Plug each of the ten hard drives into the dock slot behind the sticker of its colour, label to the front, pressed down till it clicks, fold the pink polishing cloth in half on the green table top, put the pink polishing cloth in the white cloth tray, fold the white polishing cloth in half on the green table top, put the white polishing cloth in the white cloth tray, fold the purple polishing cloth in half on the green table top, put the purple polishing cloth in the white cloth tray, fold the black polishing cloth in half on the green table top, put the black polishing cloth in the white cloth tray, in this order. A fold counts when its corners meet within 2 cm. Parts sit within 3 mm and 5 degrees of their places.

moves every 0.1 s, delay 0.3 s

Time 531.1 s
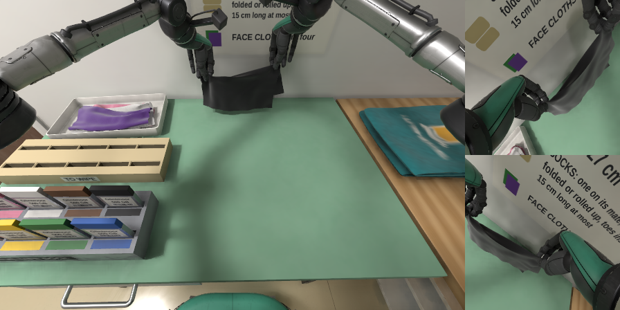C551 R535565385495600499486500599000t515544623i520557626m503556625r488550622l472552609e583535289 L485574384505600499472500404000t515457622i523444625m504446624r487449622l472447610e425533293 E500538

hold
hold
hold
hold
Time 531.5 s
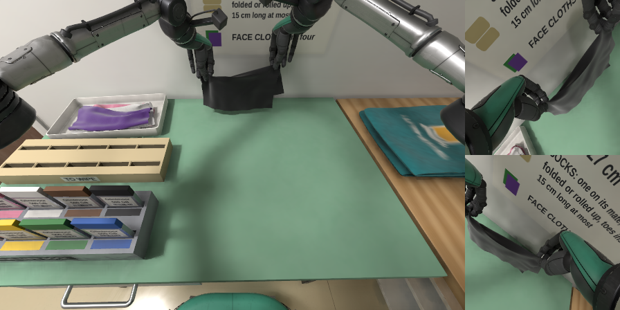C551 R535565385495600499486500599000t515544623i520557626m503556625r488550622l472552609e583535289 L485574384505600499472500404000t515457622i523444625m504446624r487449622l472447610e425533293 E500538

hold
hold
hold
hold
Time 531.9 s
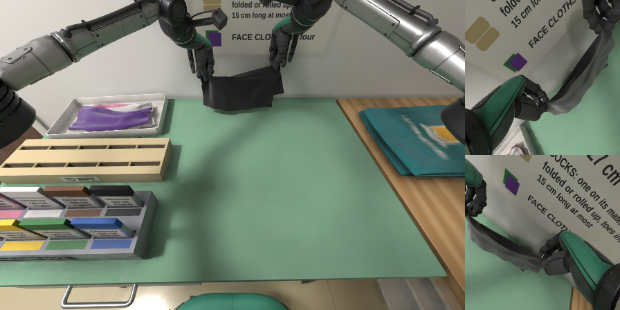C551 R535565385495600500486500599000t515544623i520557626m503556625r488550622l472552609e583535289 L485574384505600499472500404000t515457622i523444625m504446624r487449622l472447610e425533293 E500538

hold
R500500500
R500503500 L500502499
R500507499 L500506499
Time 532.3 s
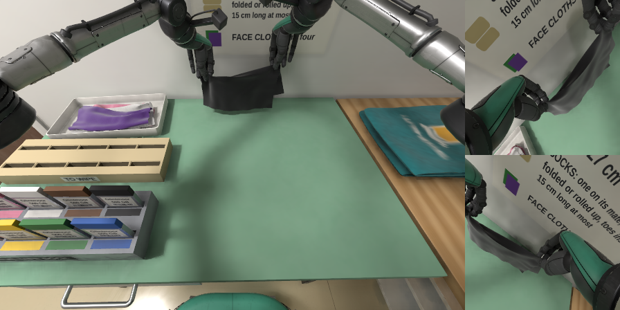C551 R535565385495600500486500599000t515544623i520557626m503556625r488550622l472552609e583535289 L485574384505600499472500404000t515457622i523444625m504446624r487449622l472447610e425533293 E500538

R501511497 L500511498
R501515495 L500514496
R501514491 L500514492
R500511486 L500512489
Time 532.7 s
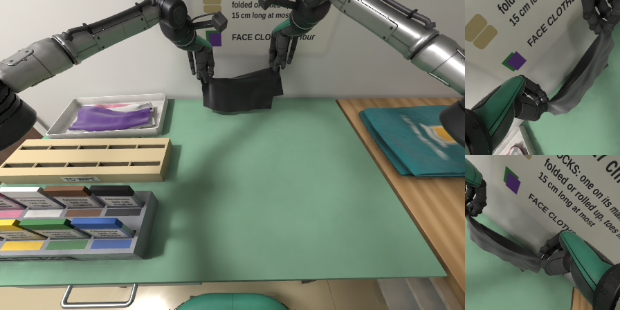C551 R535568385495600500486500599000t515544623i520557626m503556625r488550622l472552609e584536289 L485576384505600499472500404000t515457622i523444625m504446624r487449622l472447610e425534293 E500538

R501508483 L500508486
R501506482e516501492 L501506483e486499495
R501504482 L501505483
R501504482 L501504483
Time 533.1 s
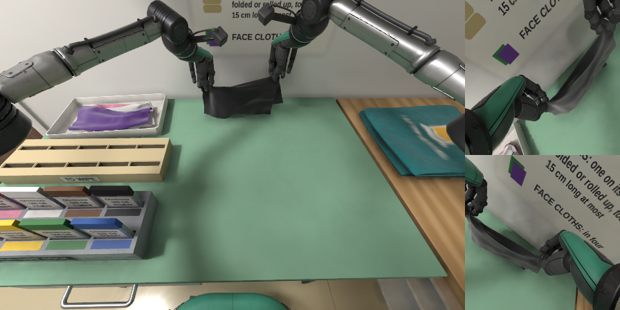C551 R535573379495600500486499599000t515544623i520557626m503556625r488550622l472552609e589539287 L485581379505600499472500404000t515457622i523444625m504446624r487449622l472447610e421537291 E500538

R501505481 L501504483
R501506482 L500505483
R501506482 L501506483
R501506484 L500506484
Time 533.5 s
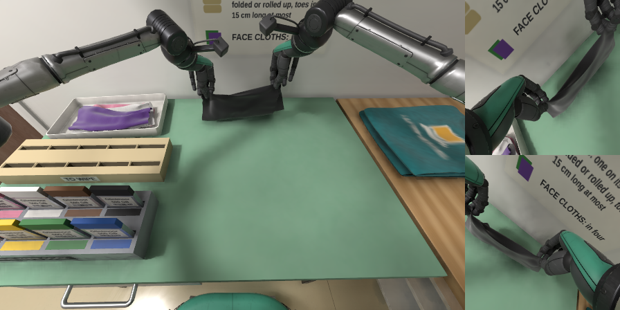C551 R535575371495600500486499599000t515544623i520557626m503556625r488550622l472552609e595540283 L485583372505600499472501404000t515457622i523444625m504446624r487449622l472447610e415537289 E500538

R501506487 L501505487
R500505491 L500503491
R501502495
R500500498
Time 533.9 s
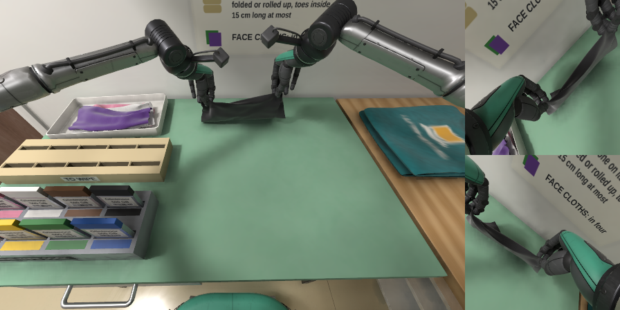C551 R536578366495600500486499599000t515544623i520557626m503556625r488550622l472552609e600542280 L486586366505600499473501404000t515457622i523444625m504446624r487449622l472447610e411538287 E500538

hold
hold
hold
hold
R500502496 L500501497
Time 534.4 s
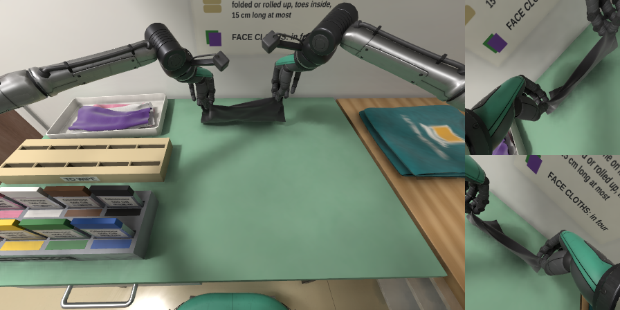C551 R536578365495600500486500599000t515544623i520557626m503556625r488550622l472552609e600542279 L486586366505600499472500404000t515457622i523444625m504446624r487449622l472447610e411538287 E500538

R501504492 L500502494
R501508487 L500504491
R501510484 L501506488
R501513482 L501508486
R501513483 L501508486
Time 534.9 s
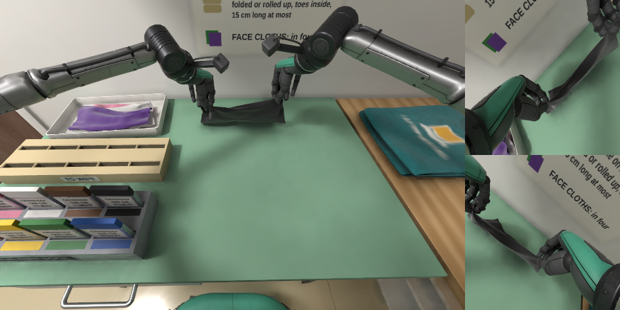C551 R536581361495600500486500599000t515544623i520557626m503556625r488550622l472552609e602543278 L486587363505600499472500404000t515457622i523444625m504446624r487449622l472447610e410538286 E500538

R501514484 L501509487e493500496
R501514484e509501492 L501510487
R501515484 L500511488
R501514485 L500511488499501500500
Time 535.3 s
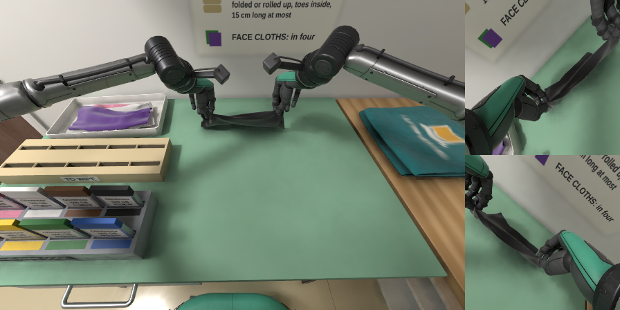C551 R536586354494600500486499599000t515544623i520557626m503556625r488550622l472552609e606545274 L486590357505600499472501404000t515457622i523444625m504446624r487449622l472447610e407539284 E500538

R500515485499500500500 L500512489
R500516486 L500512490
R500516486 L501512490
R501517486 L501512490
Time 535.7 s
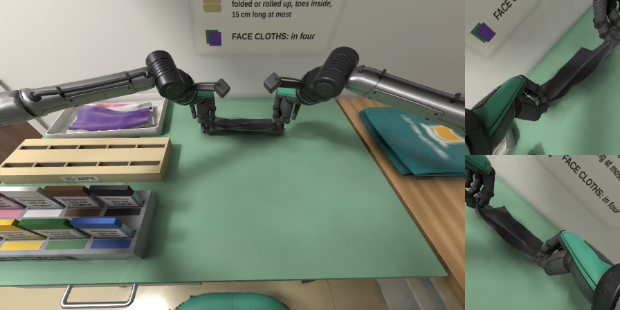C551 R536591349495600500486500599000t515544623i520557626m503556625r488550622l472552609e609546271 L486595353505600499472500404000t515457622i523444625m504446624r487449622l472447610e405541283 E500538

R500516487 L501512490
R500516488 L500512491
R500513490 L500509493
R500510492 L500506495
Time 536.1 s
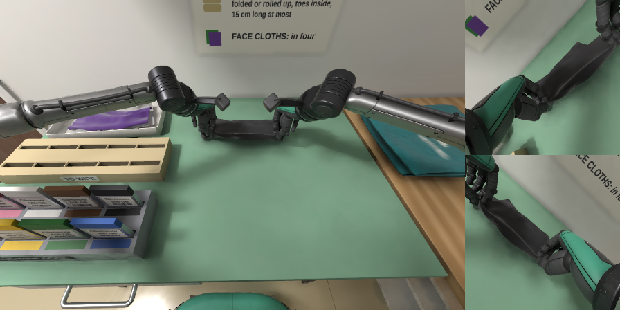C551 R536598343495600499487500599000t515544623i520557626m503556625r488550622l472552609e611549268 L486600349504600499472500404000t515457622i523444625m504446624r487449622l472447610e403543282 E500538

R500505495
R500502498
hold
hold
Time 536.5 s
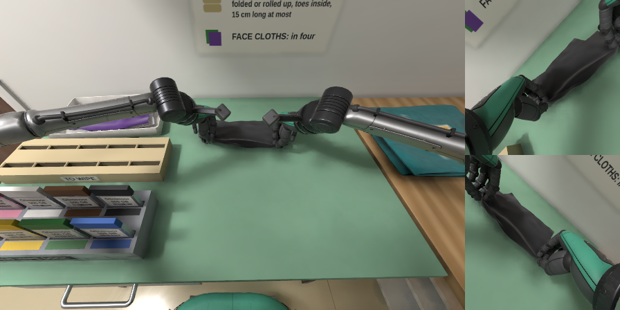C551 R536603340495600499486500599000t515544623i520557626m503556625r488550622l472552609e612550266 L486603347505600498472500404000t515457622i523444625m504446624r487449622l472447610e403544281 E500538

Li497516494
R500499500t503518492i500486495m501494498r500502500l500502500 Lt503483492i498511495m500504498r500498500l500498500
R500498500t501500499i501498498m501502500r500507500l500508500 L500499500t501501499i499500499m500495500r500493500l499492500
Rt500483501i500512499m501512500r500520501l500517500 L500498500t501518502i500487500m500485501r500480501l499485500
Rt500476501i500515499m500512499r500522501l500517500 Lt500524502i500482500m500485500r501484500l500484500
Rt500478501i500516500m500514500r500515500 Lt500521502m500486501r501491499
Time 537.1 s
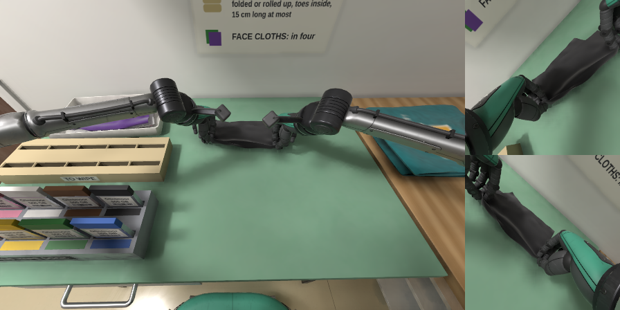C551 R536603340495600499486500599000t515543623i521557626m504556625r488551622l472553609e612550266 L486603347505600498472500404000t515457622i521444625m504445624r487448622l472446610e403544281 E500538

Rt500490501i500508501r500506499l501508500 Lt500509500i500494500m500493500r500493499l501491499
R500499500i500502501m500504501 Lt500502500
R500498500t500501500 L500498499
R500496500t500501500 L500496499r500499500l500499500
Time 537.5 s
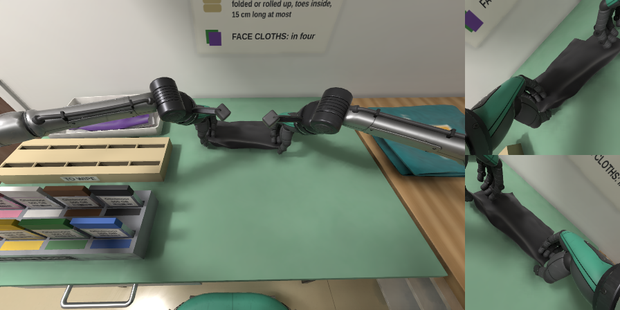C551 R536602340495600499486500599036t515521624i521572625m504571625r488573622l472571609e612550266 L486602347504600498472500404037t515479624i521427625m504428625r488431621l472429610e403544281 E500538

R500494499500499500500 L500494500501503500500
R500492500501497500500 L500491500501507500500
R500486500501496499500 L501486500500509500500
R499481502500496499500 L502481503500509501500
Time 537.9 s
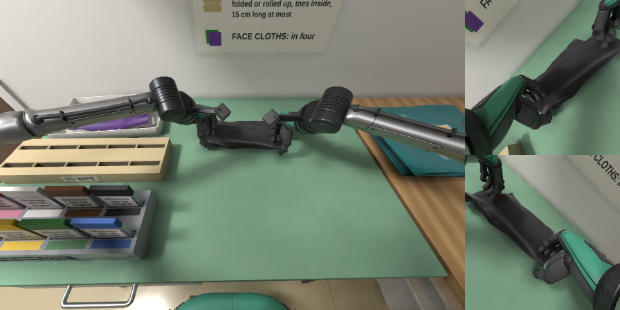C551 R536601340495600499486500599038t515520624i521573626m504573625r488574622l473575610e612550266 L486601347504600499470500404039t515480624i521427625m504426625r488426621l473424609e402544281 E500538

R497480511500497500500 L506481512500509501500
R495484520500497500500e490493513 L510485520500510500500e514491511
R494491524500497499500e488494515 L512491523500510500500
R494496522500496499500 L511496521500509501500
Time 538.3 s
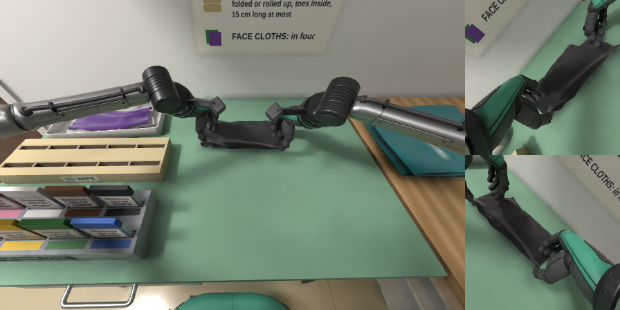C551 R536595342495600499481500598038t515520624i521573626m504573625r488574622l473575610e612548267 L487594349503600499458500409039t515480624i521427625m504426625r488426621l473424609e403541282 E500538

R496499515500496500500 L508499515500509501500
R498498510501497500500 L505498510501508500500
R499499504 L502499504501505500500
L501499501
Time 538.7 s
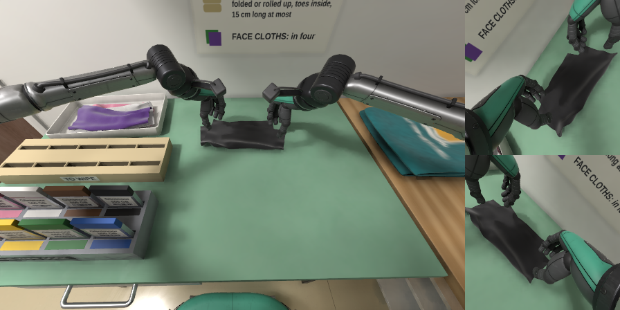C551 R534592349496600499476500597038t515520624i521573626m504573625r488574622l473575610e608546272 L491592356502600498448499415039t515480624i521427625m504426625r488426621l473424609e409539286 E500538

hold
hold
hold
R500499500
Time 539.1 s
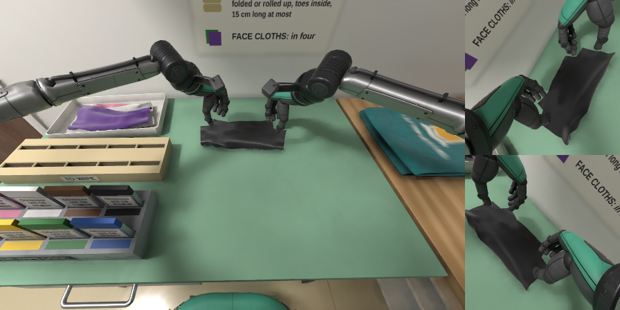C551 R534592351496600499475500597038t515520624i521573626m504573625r488574622l473575610e607546273 L492592358502600498442500418039t515480624i521427625m504426625r488426621l473424609e410540286 E500538

R500504500 L500504501
R499512501 L501513504501500499500
R499520501 L502520505
R500522501 L501522504
R500519500 L500519501
R500514499 L500514500
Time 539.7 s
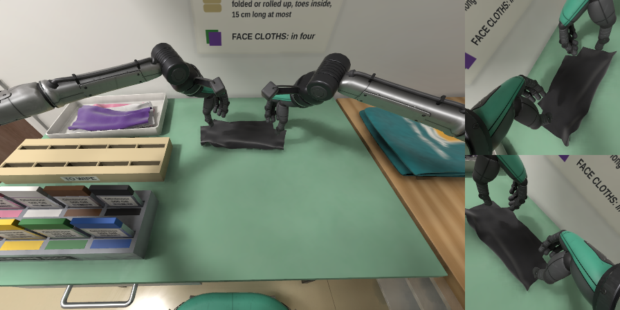C551 R533595352496600499475500597038t515520624i521573626m504573625r488574622l473575610e607548273 L493595360503600499442501418039t515480624i521427625m504426625r488426621l473424609e411542287 E500538

R500510499 L500510499
R500506500 L500506500
R500504500 L500503500
L500502500t500499500r500502500l500502500
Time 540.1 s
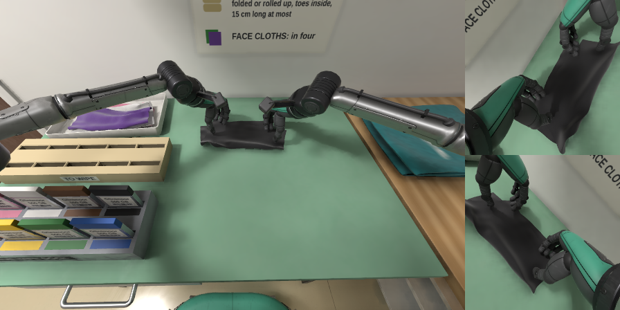C551 R533603352496600499475500597038t515520624i521573626m504573625r488574622l473575610e606551272 L493603360503600499442501418039t515480624i521427625m504426625r488426621l473424609e412545287 E500538

R500502500500499500500 Lt500494499i500502500r500505500l500505500
R499502501500498500500 L499502499500499500500t501492499i500503500m500501500
R499502502500497500500 L498502498500497500500
R498502504500496500500t500501500m500501500 L497501498500496500500m500502500r500502500
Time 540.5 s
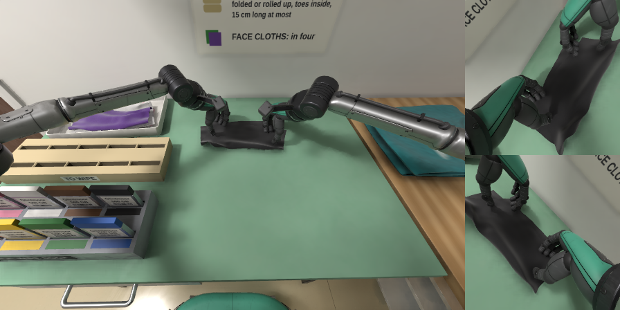C551 R533604352496600500474499597038t515520624i521573626m504573625r488574622l473575610e606551273 L493604360503600499442501418038t515480624i521427625m504426625r488427621l473425609e412545287 E500538

R498501505500496500500 L496501497500495500500t500499500l500502500e496496498
R497501505500495500500t499503500 L496501497500495500500r500502500
R497502505500494500500 L495501497500494500500t500502500l500502500
R496501504500494500500t499503500 L495501496500494500500
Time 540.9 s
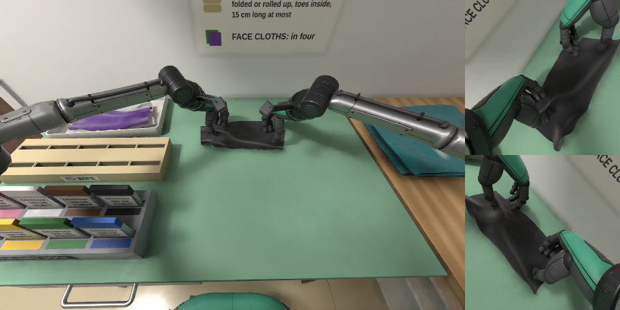C551 R533604353497600500470499595039t515518625i521573626m504572625r488574622l473575610e605551273 L492604360503600500446501416030t515473623i521430625m504427625r488432621l473429609e411545286 E500538

R497501505500495500500m500501501 L495501496500494500500t500503501
R497501505500495500500t500504500 L496501497499495500500i500499500
R498501504501496500500t500504499 L497501498499496500500t500503501
Rm500502500
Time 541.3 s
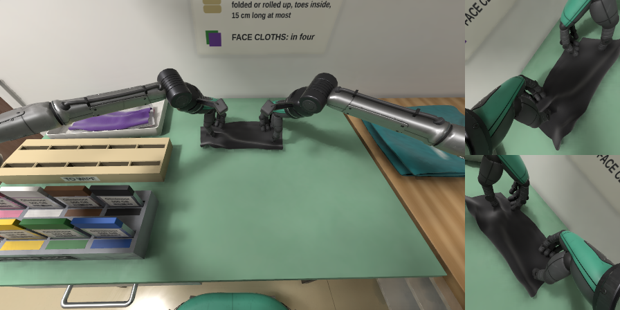C551 R531604355497600499463500593039t515519625i521573626m504573625r488574622l473575610e604551275 L490604358503600500453502412030t515473623i521430625m504428625r488433621l473431609e409545285 E500538

Rt500503499
R499501500
hold
hold
